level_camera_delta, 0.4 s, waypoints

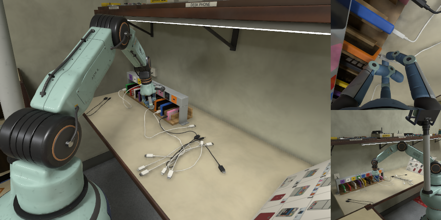R -75 479 959, 15 99 5, -79 15 -60, 17, tips 0 29 102, 10 4 145, -9 4 145. Base. Camera 536, 0 46 89, 100 -1 0

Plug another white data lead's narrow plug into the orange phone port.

R499505499501499501485t500500500i488496493m512495493 B500500500
